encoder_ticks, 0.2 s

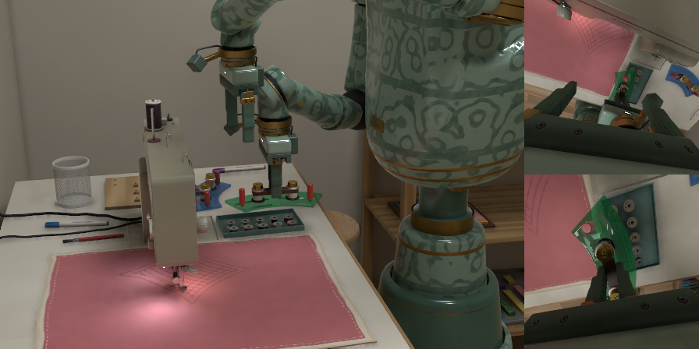R joints 8 0 -30 112 69 -156 105, 328 -90 100, 0 -1 -100, -12 -99 1, 17. L joints 107 0 -116 90 -97 76 -117, 409 -41 252, 0 0 -100, 0 -100 0, 110. Torso joints 400. Base. Camera 791 1465 696, -25 -91 -33, -96 28 -2
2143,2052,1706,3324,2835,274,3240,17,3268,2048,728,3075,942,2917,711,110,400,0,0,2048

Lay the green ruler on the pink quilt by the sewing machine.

2141,2053,1708,3327,2837,272,3240,11,3268,2046,729,3075,941,2918,713,110,400,9,27,2012
